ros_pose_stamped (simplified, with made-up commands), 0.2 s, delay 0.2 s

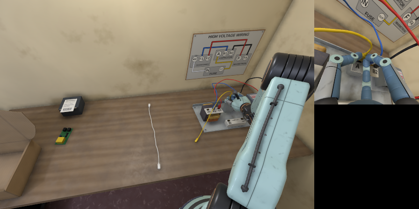R 336 -587 137, 77 -53 -37, -53 -84 11, 4, tips 0 -20 144, 4 2 146, -4 2 146. Base. Head -33 45. Camera 38 169 742, 59 -39 -71, -55 -83 0
pose: {position: {x: 0.3362, y: -0.5871, z: 0.1366}, orientation: {x: 0.802, y: -0.199, z: 0.527, w: 0.197}}
gripper: {position: 0.0036}
thumb: {thumb_x: 0.0000, thumb_y: -0.0199, thumb_z: 0.1441}
index: {index_x: 0.0044, index_y: 0.0021, index_z: 0.1457}
middle: {middle_x: -0.0043, middle_y: 0.0017, middle_z: 0.1464}
base: {forward: 0.0000, left: 0.0000, turn_left: 0.000}
head: {pan: -0.584, tilt: 0.789}

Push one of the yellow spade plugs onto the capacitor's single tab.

pose: {position: {x: 0.3363, y: -0.5886, z: 0.1214}, orientation: {x: 0.806, y: -0.206, z: 0.516, w: 0.203}}
gripper: {position: 0.0509}
thumb: {thumb_x: 0.0000, thumb_y: 0.0147, thumb_z: 0.1205}
index: {index_x: -0.0367, index_y: -0.0212, index_z: 0.0935}
middle: {middle_x: 0.0381, middle_y: -0.0217, middle_z: 0.0918}
head: {pan: -0.582, tilt: 0.789}
